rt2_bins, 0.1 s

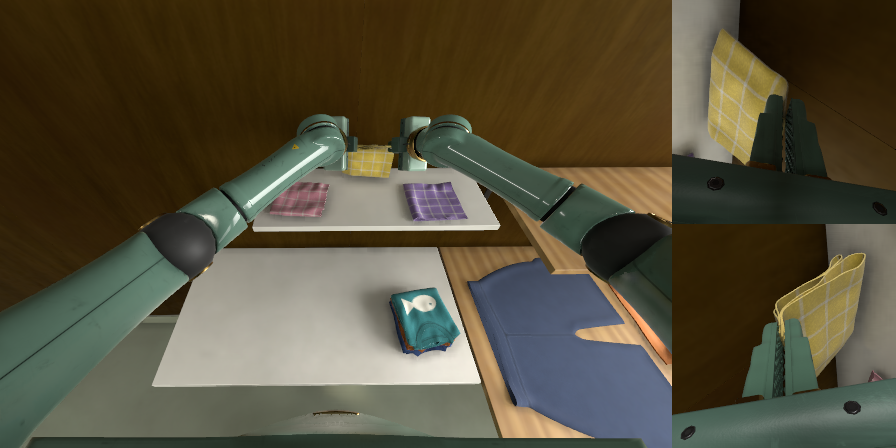R 693 -145 1286, 80 26 -54, -56 0 -83, 4. L 697 -24 1283, 80 -25 -54, 56 -1 83, 5. Base. Head 0 48. Camera 93 0 1658, 67 0 -74, 0 -100 0

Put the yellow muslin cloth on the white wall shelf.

0 124 128 126 128 128 128 255 124 128 126 128 127 128 255 128 128 128 128 128
